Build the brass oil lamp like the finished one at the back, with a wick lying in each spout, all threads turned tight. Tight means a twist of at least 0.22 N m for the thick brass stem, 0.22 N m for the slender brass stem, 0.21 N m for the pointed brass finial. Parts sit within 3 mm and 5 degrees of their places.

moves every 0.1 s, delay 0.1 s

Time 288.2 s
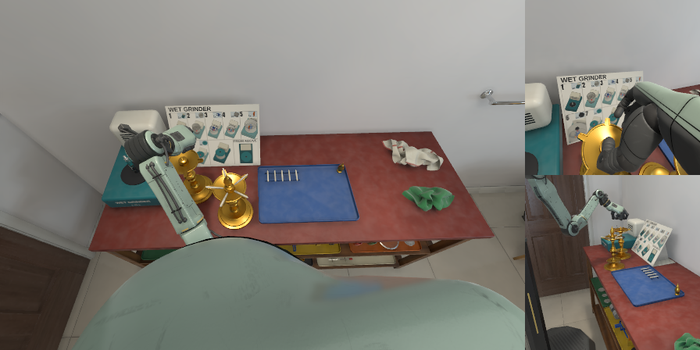C556 R422656384465590526560500580027t522524629i522588631m508552588r487548578e468654284 E477557

R500475500
R500487500
R500496500
hold
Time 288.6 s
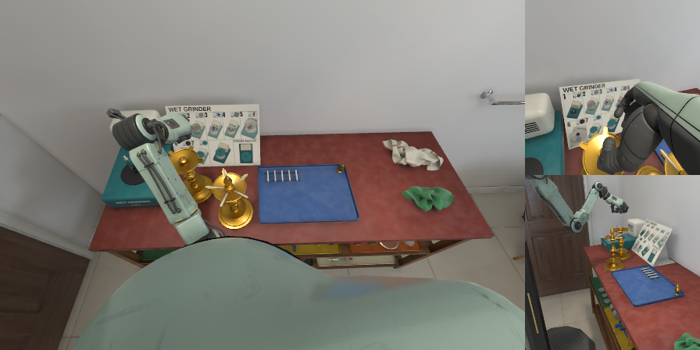C556 R422646384466590525560500580027t522524628i522588631m507553589r487548579e465651289 E477557

hold
hold
B493500500
B482500500
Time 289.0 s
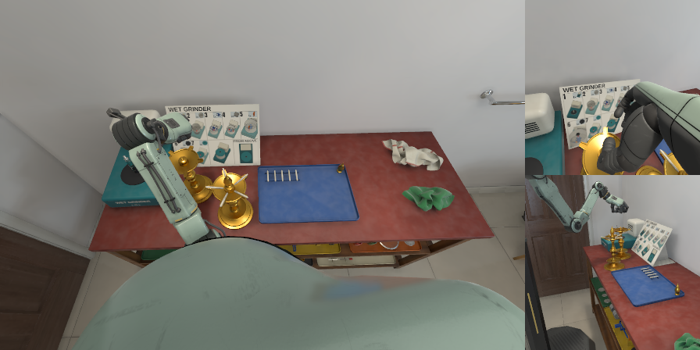C556 R422646384466590525560500580027t522524628i522588631m507553589r487548579e465651289 E477557

R501499497500500500500 B470500500
B460500499
R502497496 B452500499
B448500499
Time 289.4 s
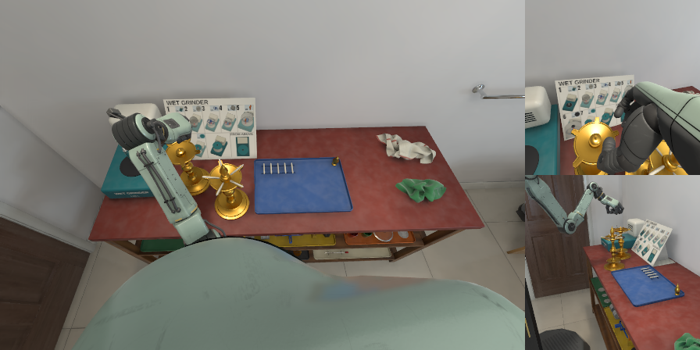C556 R422646384466591525560500580027t522524628i522588631m507553589r487548579e463651291 E477557

B446500499
B447500500
B452500500
B459500500
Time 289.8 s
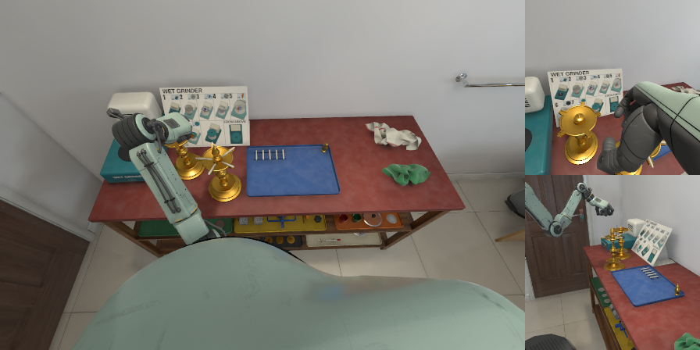C556 R422646384466590525560500580027t522524628i522588631m507553589r487548579e463651292 E477557

B468500500
B480500500
B492500499
B499500496
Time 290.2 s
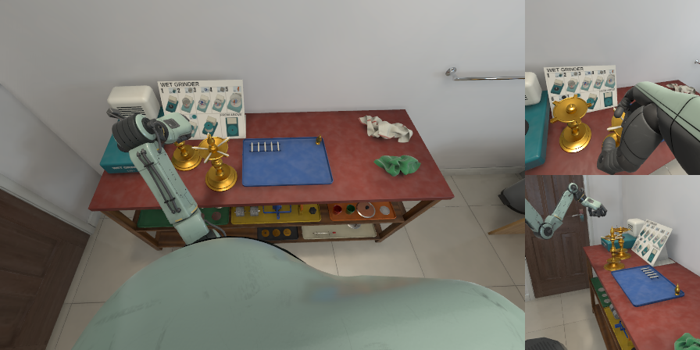C556 R422645385466590526560500580027t522524628i522588631m507553589r487548579e464651290 E477557

B501500489
B501500481
B500500473
R502499500 B500500466
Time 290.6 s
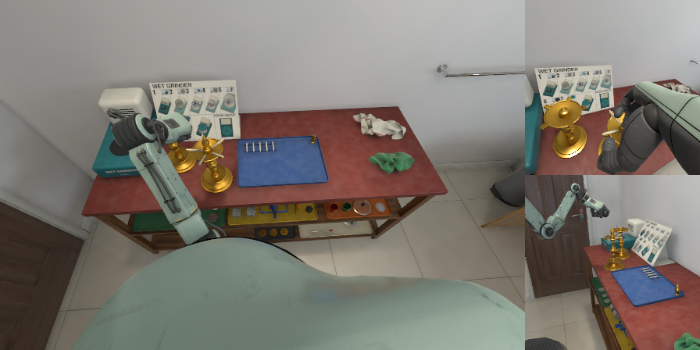C556 R422646384466591525560500580027t522524628i522588631m507553589r487548579e464651288 E477557

B500500459
R501500501 B500500453
B500500447
B500500443
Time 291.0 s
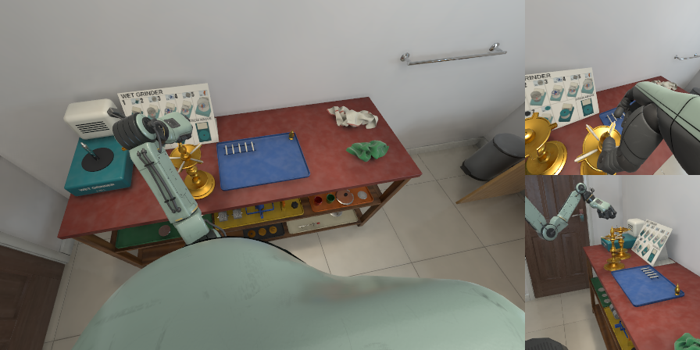C556 R423646384466591525560500580027t522524628i522588631m507553589r487548579e464651288 E477557

B500500440
R501500500 B500500437
B500500435
B500500435
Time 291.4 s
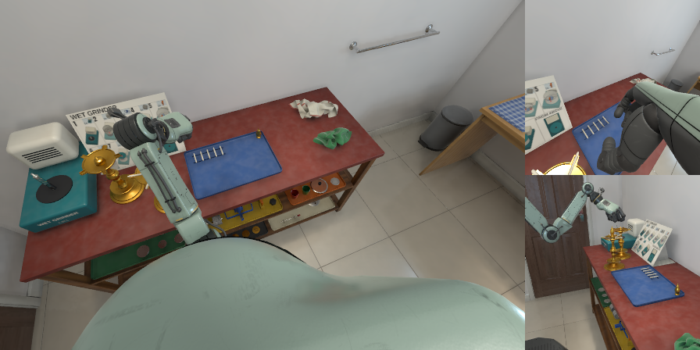C556 R423646385466591525560500580027t522524628i522588631m507553589r487548579e465651289 E477557

B500500435
B500500436
B500500438
B500500441
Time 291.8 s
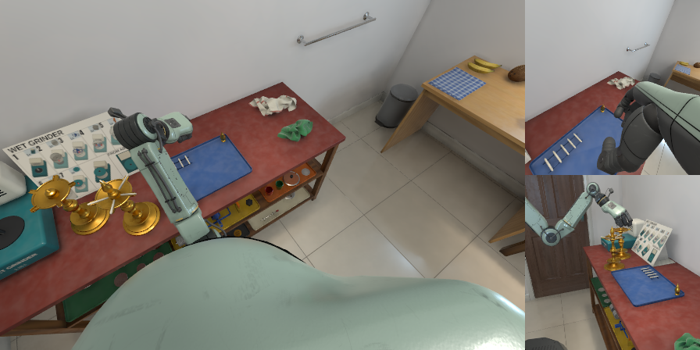C556 R423646385466591525560500580027t522524628i522588631m507553589r487548579e463651288 E477557

B500500444
B500500450
B500500455
B500500462
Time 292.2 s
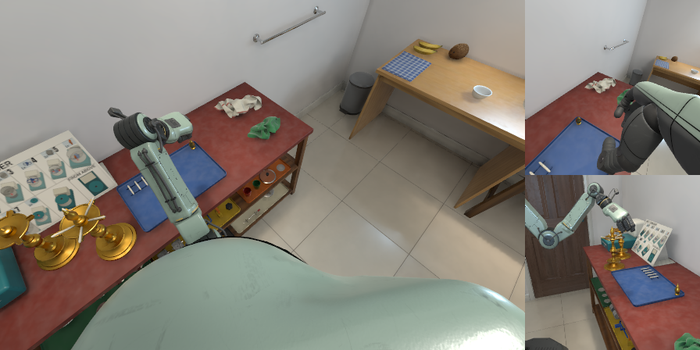C556 R423646385466590525560501580027t522524628i522588631m507553589r487548579e465651289 E477557

R499500499 B500500469
B500500476
B500500483
R498500500 B500500491
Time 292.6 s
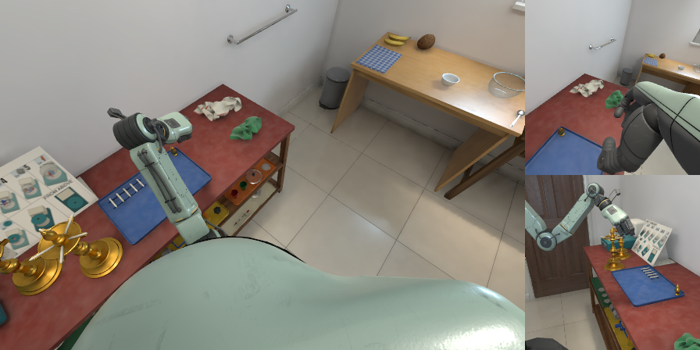C556 R422646384466590525560500580027t522524628i522588631m507553589r487548579e464651289 E477557

B502500499
B511500505
R500500500 B523500511
B534500517
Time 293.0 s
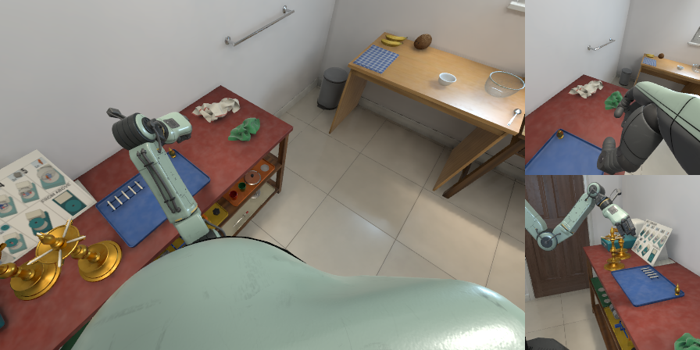C556 R422645385465590526560500580027t522524628i522588631m507553589r487548579e465651289 E477557

B543501521
R498502503 B550501524
B554501525
R499500499 B555501525
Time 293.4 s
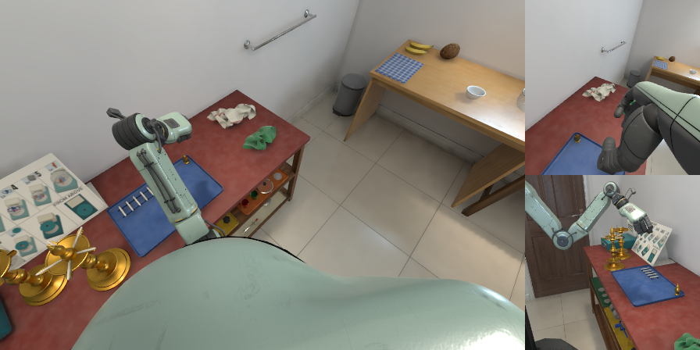C556 R422646384466590525560500580027t522524628i522588631m507553589r487548579e466651286 E477557

B553501525
R500500500 B548501523
B542501520
B534501515
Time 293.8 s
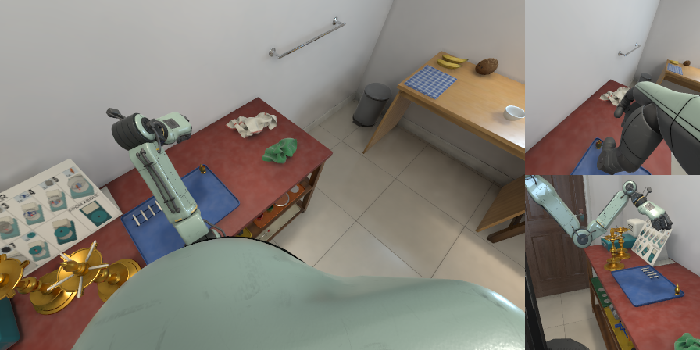C557 R422646384466591525560500580027t522524628i522588631m507553589r487548579e466650286 E477557

R502498498 B523500510
B511500504
hold
hold
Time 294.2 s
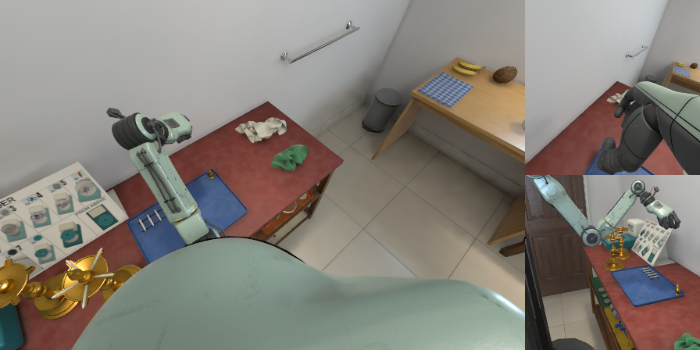C557 R422646384466591525560500580027t522524628i522588631m507553589r487548579e465650288 E477557

hold
hold
hold
hold
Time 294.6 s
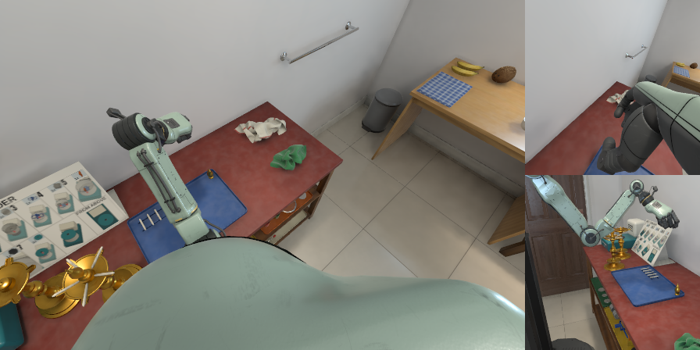C556 R422646384466590525560500580027t522524628i522588631m507553589r487548579e465651289 E477557

hold
hold
hold
hold
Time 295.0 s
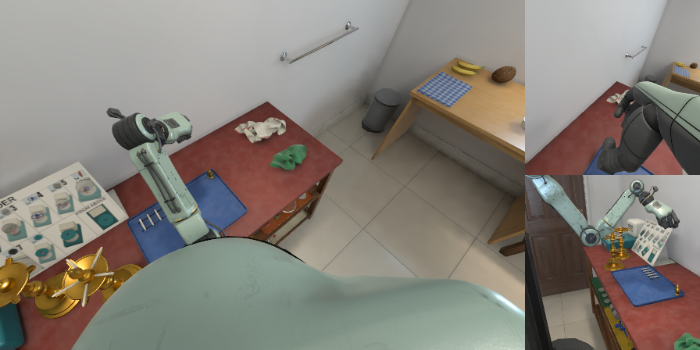C556 R422645384466590525560500580027t522524628i522588631m507553589r487548579e464651289 E477557

E511500
E536500
E570500
E601500
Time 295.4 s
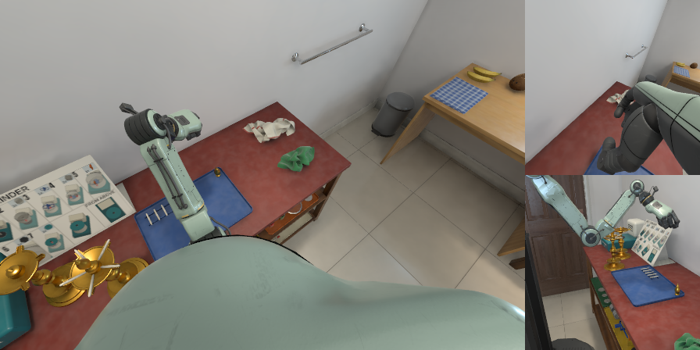C556 R442645393469590529570500572027t522524628i522588631m507553589r487548579e472651293 E484557

E623500
E630500
E622500
E599500
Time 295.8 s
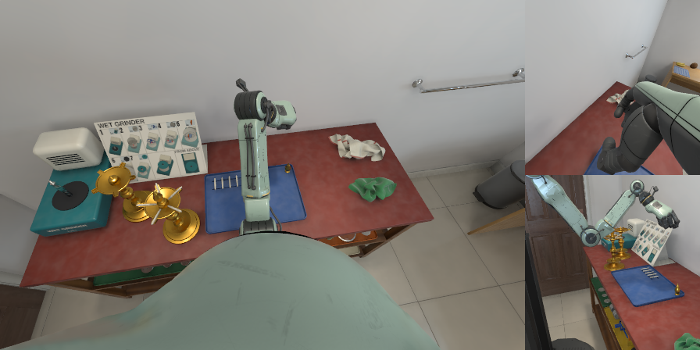C556 R522646402486591540595500532027t522524628i522588631m507553589r487548579e502651299 E511557

E565500
hold
hold
hold
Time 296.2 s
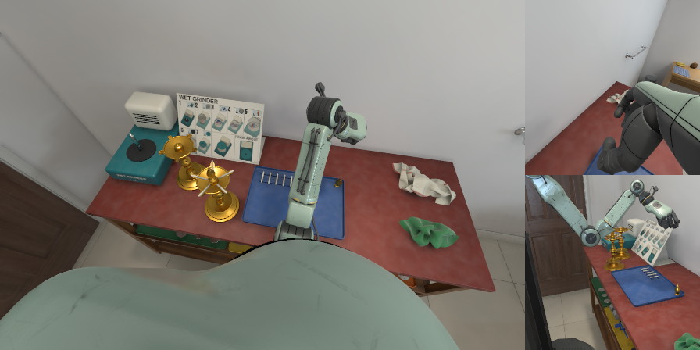C556 R568646389498590543600500504027t522524628i522588631m507553589r487548579e521651296 E528557

hold
hold
hold
R493505501498502499500i500499499
R485510503496504498500t500504500i500495499
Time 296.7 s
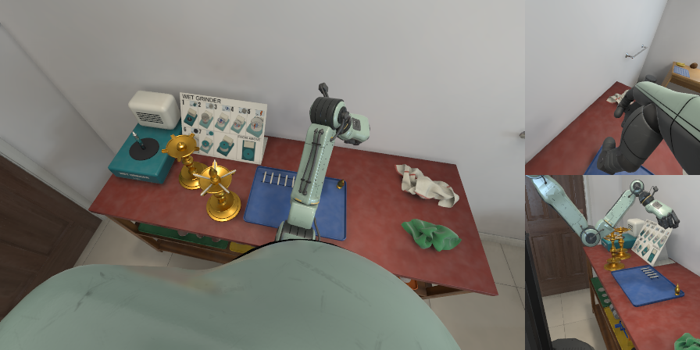C556 R569646389499591542600500502027t522524628i522588631m507553589r487548579e520651296 E528557

R477516504496506497500t500508500i500492500
R473521504497508497500t500511500i501490500
R469528506499509498500t500510500i501490500
R466533508500508499500i500495500
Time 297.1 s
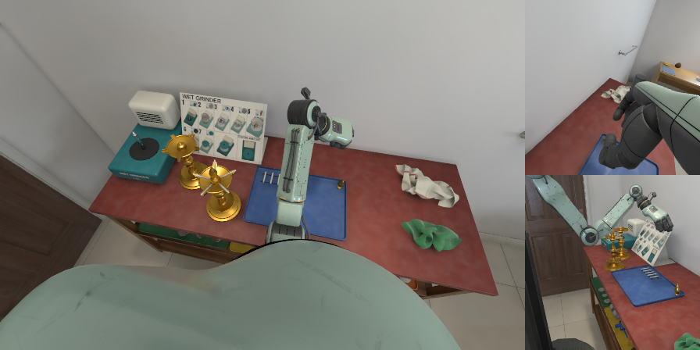C556 R559654390507593537600496492014t522533629i523579630m507553589r487548579e515651296 E528557

R466535508497506501500i500499500
R467536508494505503500t501497499i501497499m500500499r500500499
R472535507491503505500t500495500i500499500m500500501r500500501
R478534505488502505500t500498500i500498500
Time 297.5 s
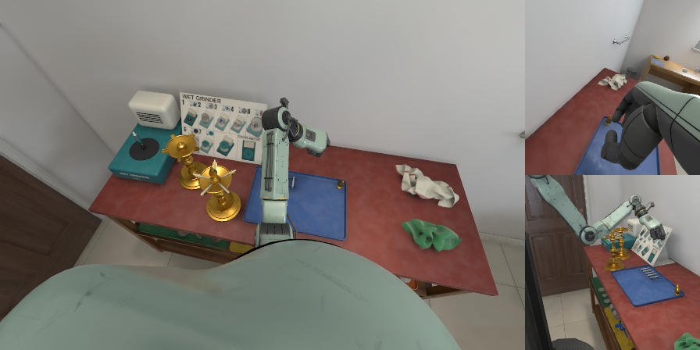C556 R543672393507596529598498483010t522535628i524575630m508553589r487548579e507651298 E528557

R485530504488501504500t500503501m500500501r500500501
R490526502490501504500
R494520501493501503500t500502499i500498499r500500499
R497515501496500501500t500506497i501493497m500500497r500500497
